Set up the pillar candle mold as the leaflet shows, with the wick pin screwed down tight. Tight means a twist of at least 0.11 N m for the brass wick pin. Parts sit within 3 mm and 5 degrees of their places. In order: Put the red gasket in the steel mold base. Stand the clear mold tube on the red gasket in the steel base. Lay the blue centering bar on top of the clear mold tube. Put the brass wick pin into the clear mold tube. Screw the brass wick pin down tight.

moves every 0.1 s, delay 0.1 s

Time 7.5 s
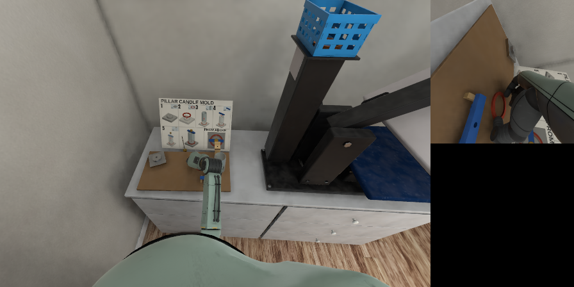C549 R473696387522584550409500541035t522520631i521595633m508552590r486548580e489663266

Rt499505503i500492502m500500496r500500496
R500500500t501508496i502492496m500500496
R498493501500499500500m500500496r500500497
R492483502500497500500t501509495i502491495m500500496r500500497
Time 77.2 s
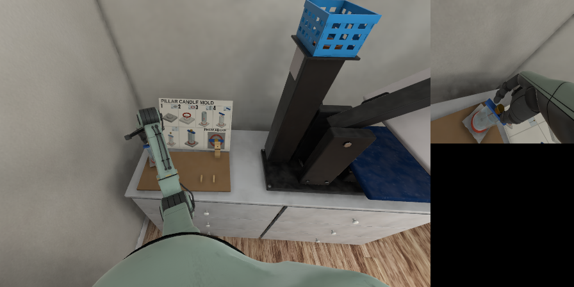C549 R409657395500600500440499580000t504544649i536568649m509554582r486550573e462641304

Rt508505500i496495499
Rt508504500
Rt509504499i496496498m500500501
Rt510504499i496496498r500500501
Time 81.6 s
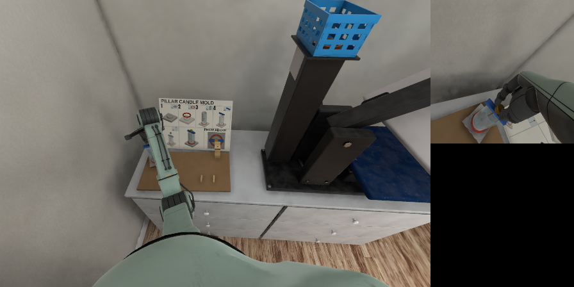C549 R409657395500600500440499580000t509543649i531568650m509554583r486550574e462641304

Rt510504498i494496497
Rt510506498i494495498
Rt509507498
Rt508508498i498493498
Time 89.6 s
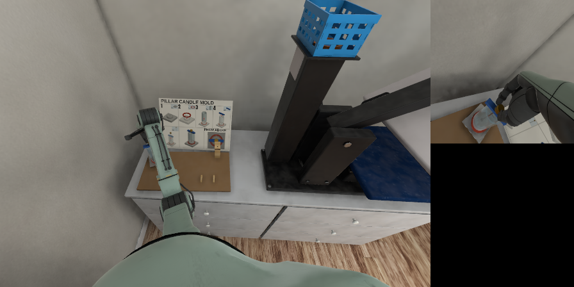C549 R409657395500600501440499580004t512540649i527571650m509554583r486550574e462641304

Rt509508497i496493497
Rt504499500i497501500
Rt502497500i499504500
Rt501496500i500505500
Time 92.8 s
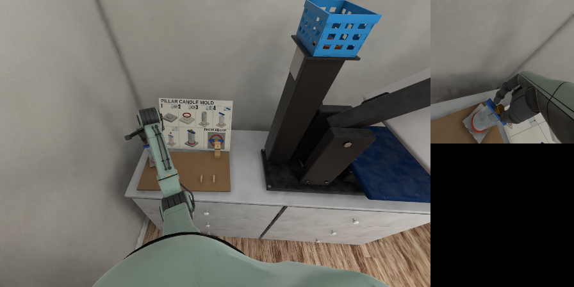C549 R409657395500600500440499580000t506545649i534566649m509554583r486550574e462641304

Rt507503500
Rt508503500i496497499
Rt509503499i496497498
Rt510504499i495497498
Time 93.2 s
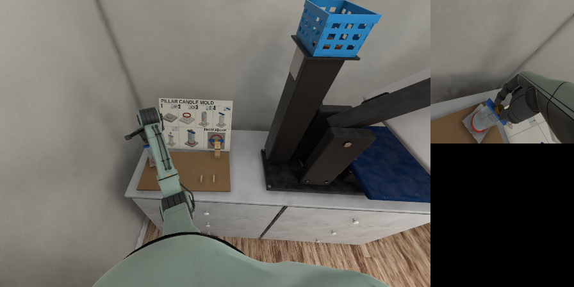C549 R409657395500600501440499580000t508543649i532568650m509554583r486550574e462641304

Rt510505498i494496498
Rt511506498i494495498
Rt511507498i495494498
hold
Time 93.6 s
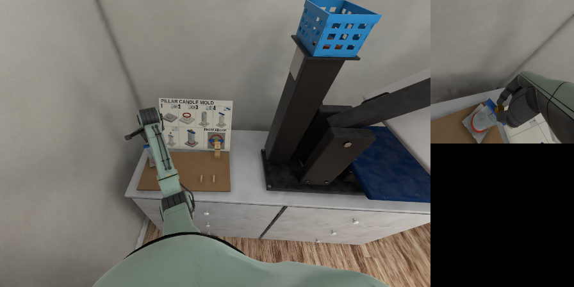C549 R409657395500600501440499580006t514538649i524572650m509554583r486550574e462641304

Rt504500500i497502500
Rt502497499i499504499
Rt501496499i500505499
Rt497497500i503503500
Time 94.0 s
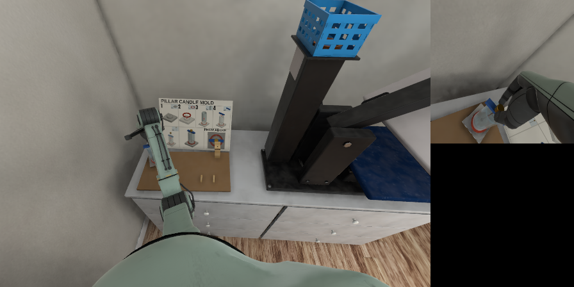C549 R409657395500600500440499580010t519536649i521576650m509554583r486550574e462641304

R500500500t491500500i509500500
Rt486505500i513495500
Rt487508500i512492500
Rt494508500i506492500
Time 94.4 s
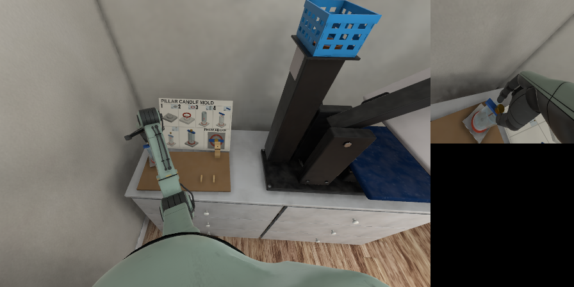C549 R409657395500600500440499580009t507537649i533575650m509554583r486550574e462641304

Rt502509500i499492499
Rt507510499i495491498
Rt508509499i495492498
Rt507504500i497496499
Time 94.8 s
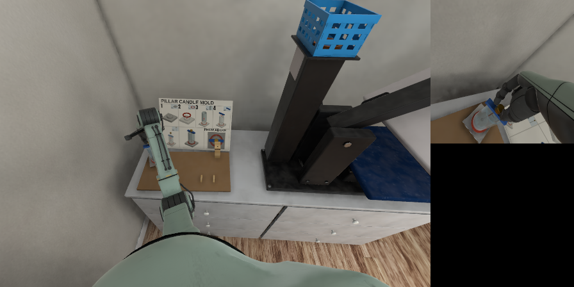C549 R409657395500600500440499580000t506546649i534566649m509554583r486550574e462641304

Rt508503500i497497499
Rt509503499i496497498
Rt510504499i495497498
Rt510504498i494497497
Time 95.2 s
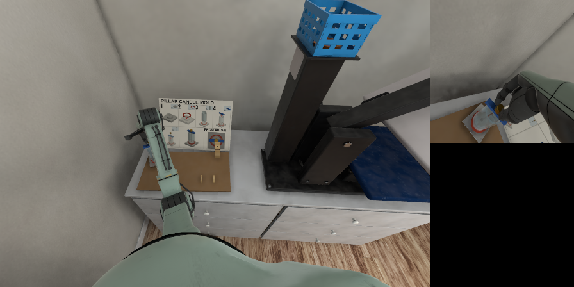C549 R409657395500600500440499580000t508542649i531568650m509554583r486550574e462641304

Rt511506498i494496498
R500500500t511507498i495494498
Rt510508498i496493498
hold
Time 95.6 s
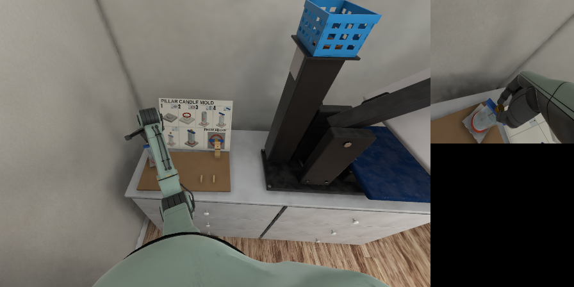C549 R409657395500600501440499580007t516538649i524573650m509554583r486550574e462641304

Rt502498500i498503500
Rt501496500i500505500
Rt499496500i502504500
Rt493499500i507501500
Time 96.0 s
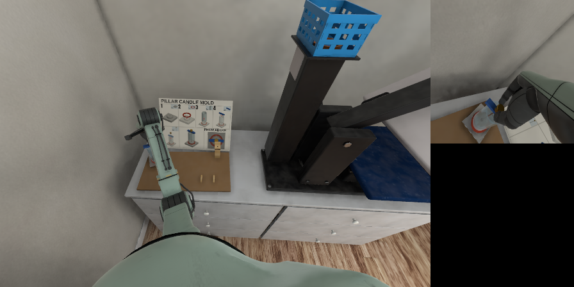C549 R409657395500600500440499580012t519535649i522577650m509554583r486550574e462641304

Rt487503500i511497500
Rt486508500i513493500
Rt491509499i508492499
Rt499509499i502492499
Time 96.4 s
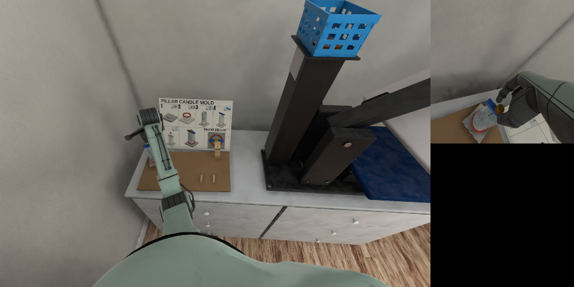C549 R409658395500600500440499580006t504538650i536573650m509554583r486550574e462641304

Rt505509499i496492498
Rt508509499i495492498
Rt508505500i496495499
Rt508504500i497496499
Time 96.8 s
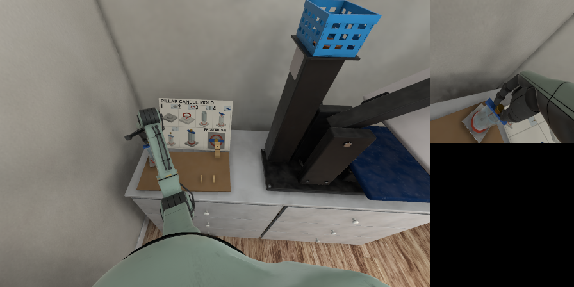C549 R409658395500600500440499580000t505545649i534566649m509554583r486550574e462641304

Rt509504499i496496498
Rt509504499i495497498
Rt510505498i494497498
Rt511506498i494496498
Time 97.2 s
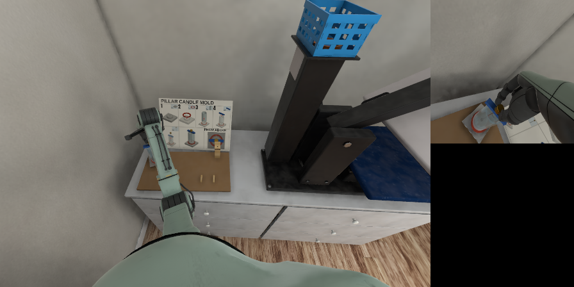C549 R409658395500600500440499580002t508541649i530569650m509554583r486550574e462641304

Rt511507498i495495498
Rt511508498i496494498
hold
Rt504499500i498502500
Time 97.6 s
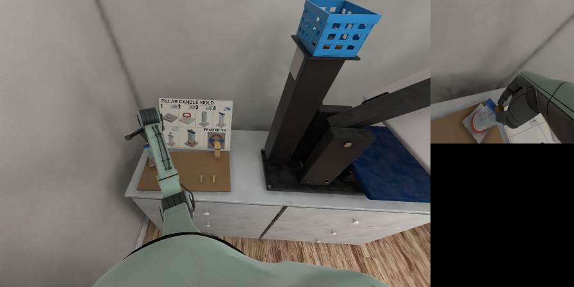C549 R409658395500600501440499580007t517537649i523573650m509554583r486550574e462641304

Rt502496500i499504500
Rt500496499i500505499
Rt495498499i504503499
Rt489502500i510499500
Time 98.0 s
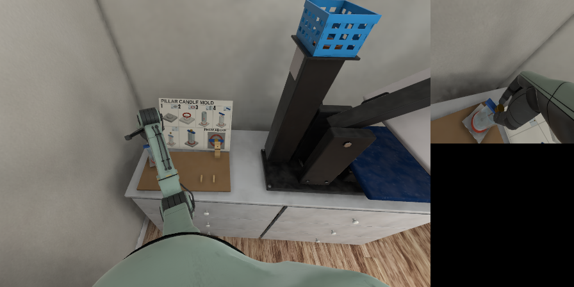C549 R409657395500600501440499580013t519534649i522577649m509554583r486550574e462641304

Rt486506500i513494500
Rt488508500i511492500
Rt496508500i505492500
Rt503509500i498492499
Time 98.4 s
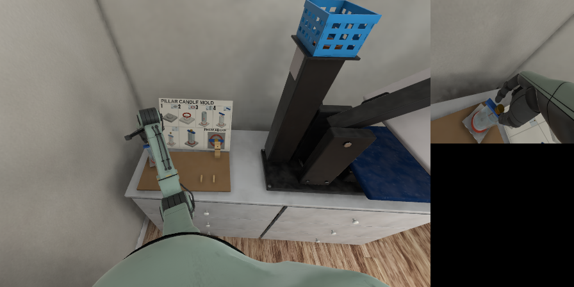C549 R409658395500600500440499580004t503540649i537571650m509554583r486550574e462641304

Rt508510499i495491498
Rt509506500i495494499
hold
Rt508504499i496496498
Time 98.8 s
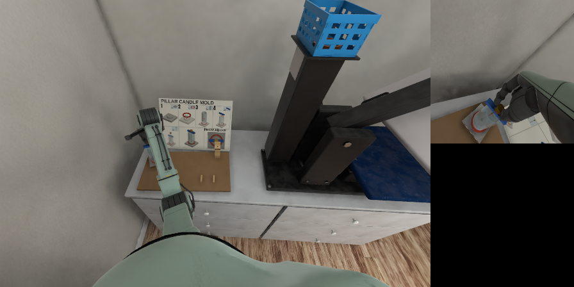C549 R409657395500600500440499580000t506544649i534567650m509554583r486550574e462641304

Rt509505499i496496498
Rt510505498i495497497
Rt511506498i494496497
Rt511506498i494495498
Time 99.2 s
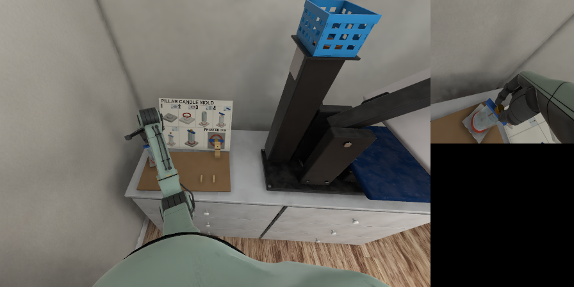C549 R409658395500600500440499580003t510540649i529570650m509554583r486550574e462641304

Rt511508498i495494498
Ri496493498
Rt504500500i497501500
Rt502497499i499504500
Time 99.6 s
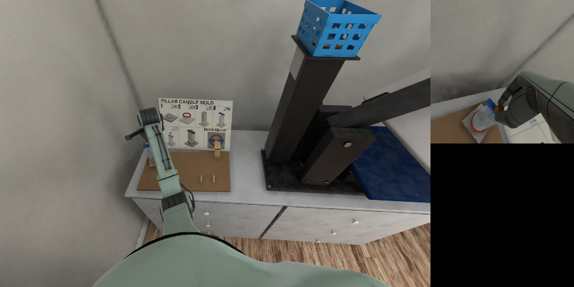C549 R409658395500600501440499580007t518538650i521573650m509554583r486550574e462641304

Rt501496499i500505500
Rt498497500i503503500
Rt492500500i508500500
Rt487504500i513496500
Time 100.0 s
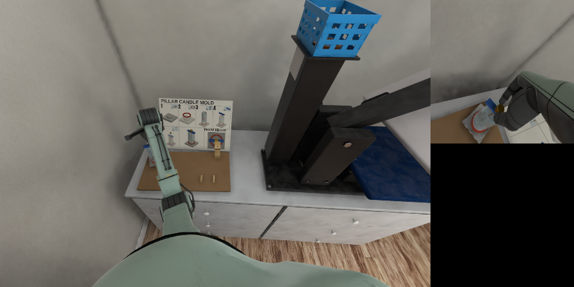C549 R409658395500600500440499580013t517534649i523578650m509554583r486550574e462641304

Rt487508500i513493500
Rt492508500i507493500
Rt500509500i500492499
Rt506509499i495491498
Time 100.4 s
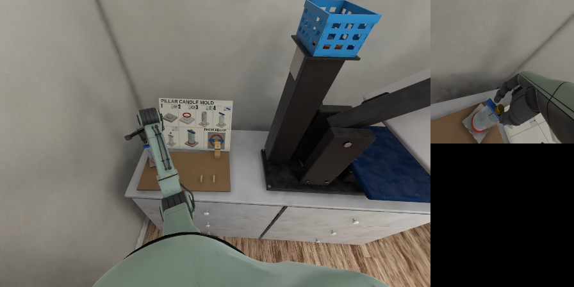C549 R409658395500600500440499580002t503541649i537570650m509554583r486550574e462641304

Rt508509499i494491498
Rt508505500i496495499
Rt509505499i497496498
Rt509505499i496497498
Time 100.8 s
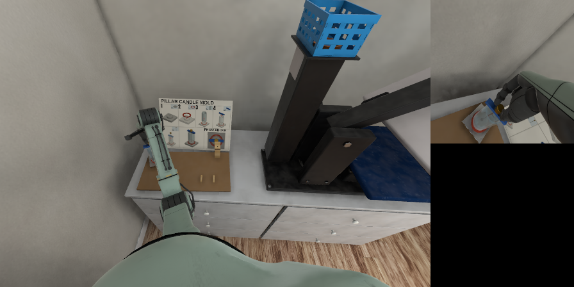C549 R409657395500600501440499580000t506543649i533567650m509554583r486550574e462641304

Rt510505499i495497498
Rt510505498i495496497
Rt510505498i495496497
R500500500t510506498i495495498
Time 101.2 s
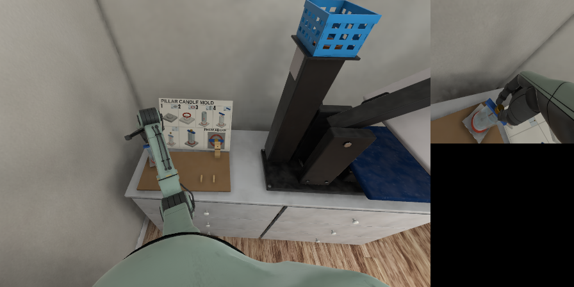C549 R409658395500600500440499580003t512541649i528571650m509554583r486550574e462641304

Rt509507498i496494498
Ri497493498
Rt503498500i498502500
Rt501495500i499505500
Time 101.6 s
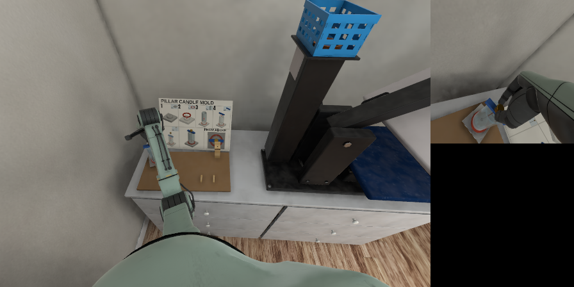C549 R409658395500600501440499580007t518538649i521573650m509554583r486550574e462641304

Ri501505500
Rt495498500i506502500
Rt488503500i511498500
Rt485507500i513493500
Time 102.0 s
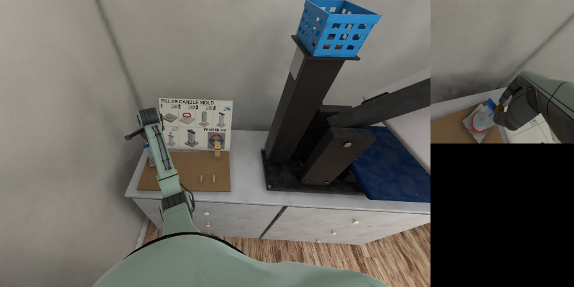C549 R409658395500600500440499580013t516533649i526578650m509554583r486550574e462641304

Rt489509500i509492500
Rt497508499i503492499
Rt505509499i498492498
Rt508509499i495491498
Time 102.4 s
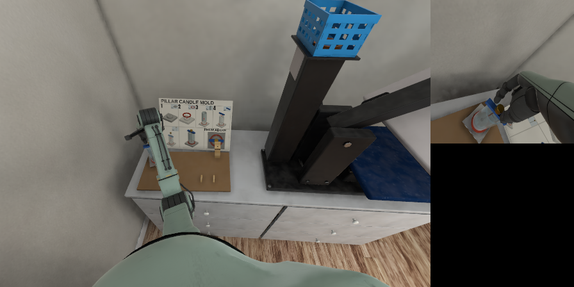C549 R409658395500600500440499580000t504544649i536568649m509554583r486550574e462641304

Rt508504500i496495499
Ri496497499
Rt507503499
Rt509503499i496497498
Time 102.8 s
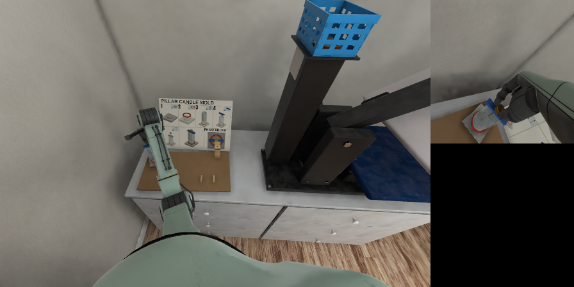C549 R409657395500600501440499580000t507544649i532567650m509554583r486550574e462641304

Rt510504499i495497498
Rt510504499i494496498
Rt510506498i494495498
Rt510507498i495494498
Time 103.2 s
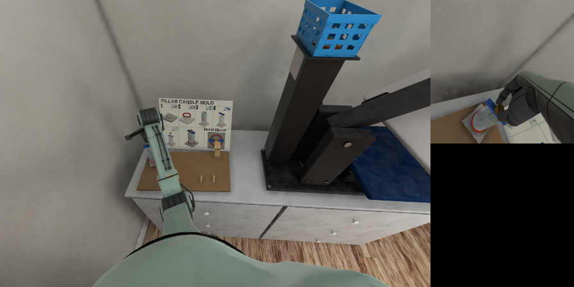C549 R409658395500600501440499580004t512540649i527571650m509554583r486550574e462641304

Rt510508497
Rt505500500i498502500
Rt502497500i499504500
Rt501496500i500505500
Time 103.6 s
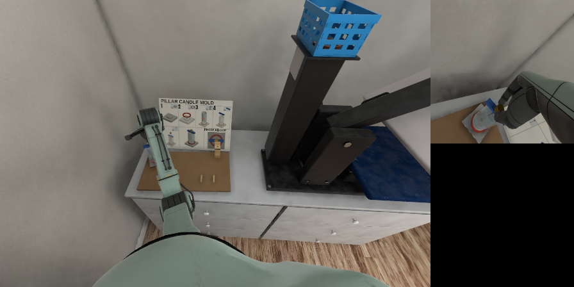C549 R409658395500600500440499580009t519537649i522574650m509554583r486550574e462641304

Rt497497499i503503499
Rt491501500i509500500
R500500500t486505500i513495500
Rt487508500i512492500
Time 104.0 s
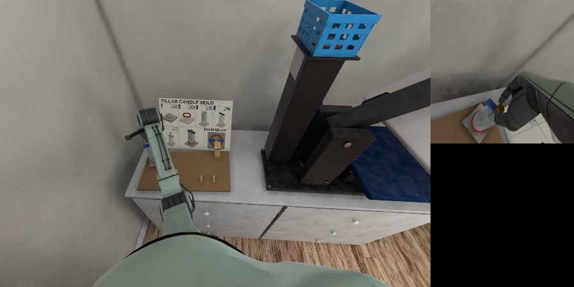C549 R409658395500600500440499580012t512535649i528577650m509554583r486550574e462641304

Rt494508499i506492499
Rt502509500i499492499
Rt507509499i495491498
Rt508509499i495492498
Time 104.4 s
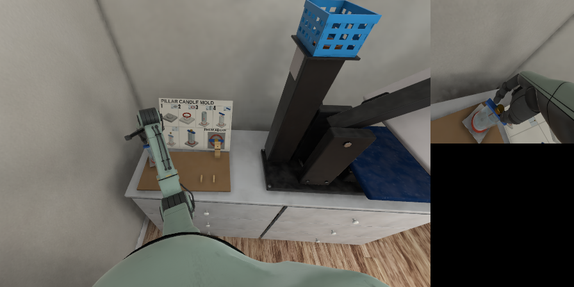C549 R409658395500600500440499580000t505545649i535567649m509554583r486550574e462641304

Rt507504500i496496499
Rt507503500i496497499
R500500500t509503499i496497498
Rt510504499i496497498
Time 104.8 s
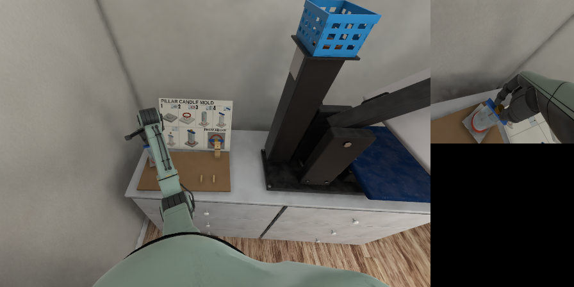C549 R409658395500600501440499580000t507543649i532567650m509554583r486550574e462641304

Rt511505498i495497497
Rt511506498i494496498
Rt510507498i494494498
Rt510508498i496493498
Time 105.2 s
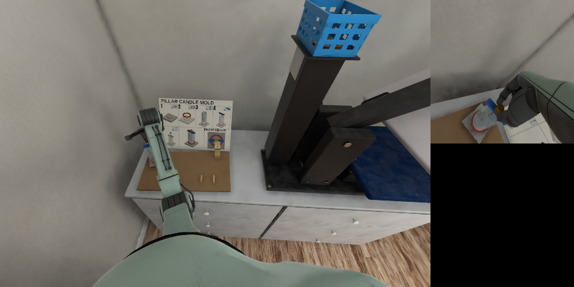C549 R409658395500600500440499580006t514539649i525572650m509554583r486550574e462641304

hold
Rt503498500i499503500
Rt501495500i500505500
Rt498496500i501504500
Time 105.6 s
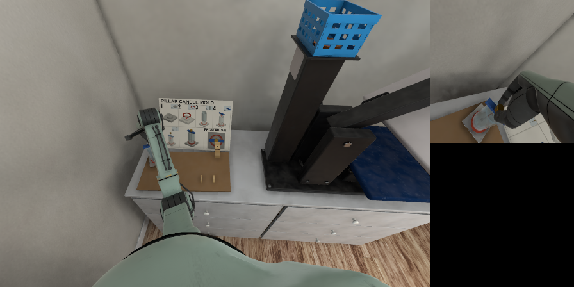C549 R409658395500600500440499580009t519536649i521575650m509554583r486550574e462641304

Rt493499500i506501500
Rt488504500i512497500
Rt486508500i513493500
Rt491508499i509492499
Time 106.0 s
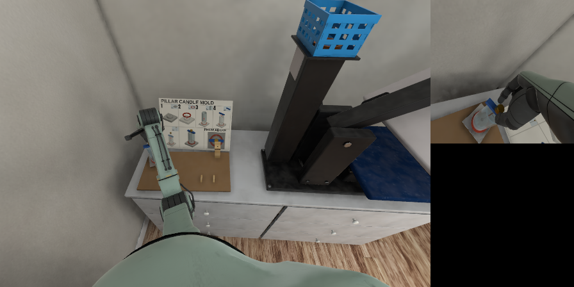C549 R409658395500600500440499580010t509536650i532576650m509554583r486550574e462641304

Rt499508499i502492499
Rt505509499i496492498
Rt508509499i494491498
Rt508506500i496495499
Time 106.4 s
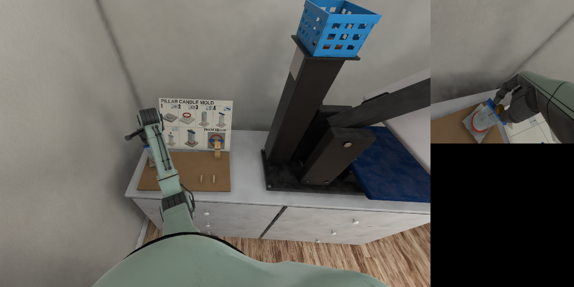C549 R409658395500600500440499580000t505544649i534566649m509554583r486550574e462641304

Rt508505500i497496499
Rt509504499i496497498
Rt510504499i496497498
Rt510505498i494496498
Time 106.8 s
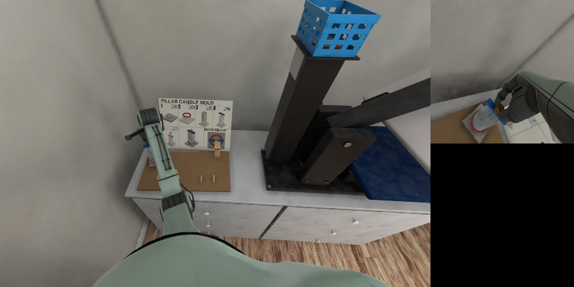C549 R409658395500600500440499580000t508542649i532568650m509554583r486550574e462641304

Rt510506498i494496498
Rt511507498i494495498
Rt511508498i496494498
Ri497493498
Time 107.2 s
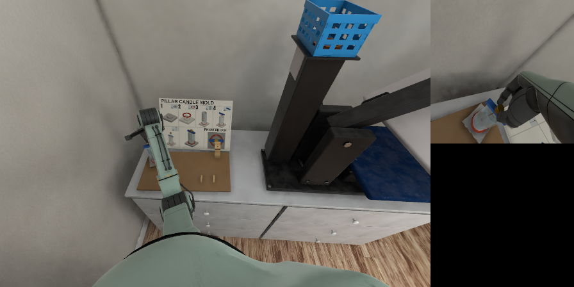C549 R409658395500600501440499580006t514538649i524572650m509554583r486550574e462641304

Rt504499500i498502500
Rt501496499i499504499
Rt500496499i501505499
Rt496498500i505503500
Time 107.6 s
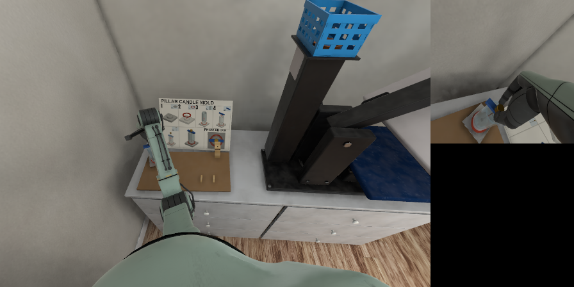C549 R409658395500600500440499580011t519535649i521576650m509554583r486550574e462641304

Rt490502500i510499500
R500500500t486506500i513494500
Rt487508500i511492500
Rt495508500i504492500
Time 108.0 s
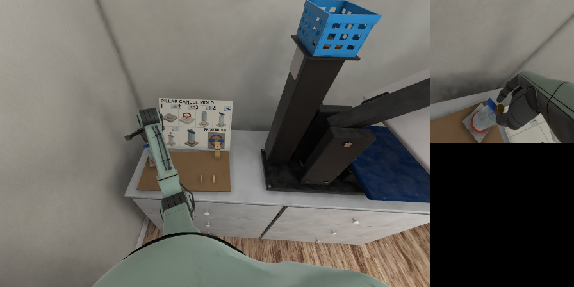C549 R409658395500600500440499580008t506537649i534574650m509554583r486550574e462641304

Rt503509499i498492499
Rt508510499i495491498
Rt509506500i496494499
Ri496496499
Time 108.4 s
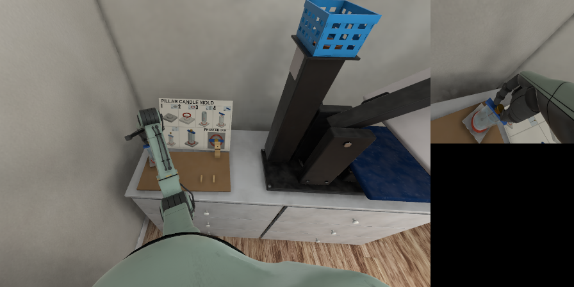C549 R409658395500600500440499580000t505545649i534566649m509554583r486550574e462641304

Rt508504499i496496498
Rt509504499i496496498
Rt510505498i495496497
Rt511505498i494496497
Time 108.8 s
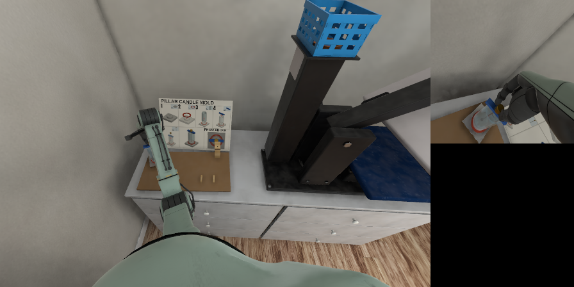C549 R409658395500600501440499580001t508541649i531569650m509554583r486550574e462641304

Rt511506498i494495498
Rt511507498i495494498
Rt510509498i497493498
Rt504500500i497501500
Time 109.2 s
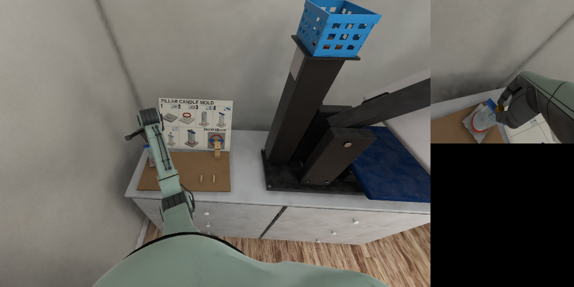C549 R409658395500600500440499580007t516538649i523573650m509554583r486550574e462641304

Rt502497500i499503500
Rt501496500i500505500
Rt498497499i502503499
Rt492500500i508500500
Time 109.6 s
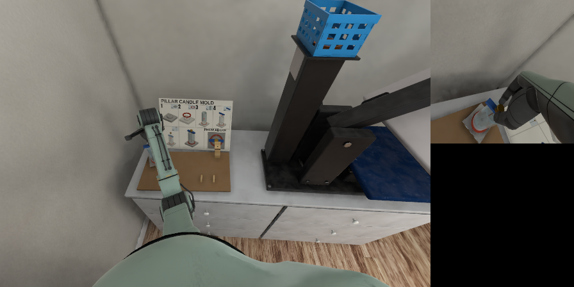C549 R409658395500600500440499580012t519534649i522577650m509554583r486550574e462641304

Rt486505500i512496500
Rt486508500i513493500
Rt492508500i507493500
Rt500508499i500492499
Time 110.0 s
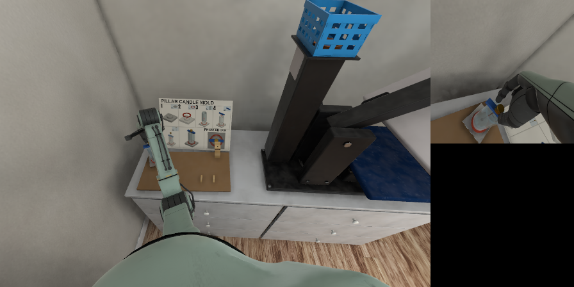C549 R409658395500600500440499580005t503539649i536572650m509554583r486550574e462641304

Rt507509499i496491498
Rt509509499i495491498
Rt508505500i496496499
Rt508504500
